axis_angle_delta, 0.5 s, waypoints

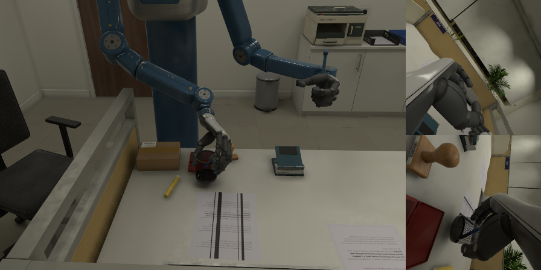R 743 236 831, 69 -37 -62, 48 88 0, 73, tips 21 19 177, 29 113 178, 6 113 178, -18 108 172, -39 111 155. L 579 605 1075, 52 -85 6, -85 -52 -1, 27, tips 23 -33 154, 24 -100 156, 9 -61 105, -14 -57 94, -30 -55 85. Camera 1732 282 1546, -86 -5 -51, -5 100 -2

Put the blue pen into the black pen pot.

right position: -0.5 -0.9 -3.0; rotation: -0.01 -0.15 -0.99 3.0; gripper: 5.8; thumb: 0.0 1.4 -0.1; index: 0.0 -0.7 -0.1; middle: 0.0 -0.4 -0.1; ring: 0.0 -0.1 0.0; little: 0.0 0.0 0.0
left position: -0.4 0.7 0.0; rotation: -0.34 -0.04 0.94 1.7; gripper: 2.7; thumb: 0.0 0.0 0.0; middle: 0.0 0.0 0.0; ring: 0.0 0.0 -0.1; little: 0.0 0.0 0.0
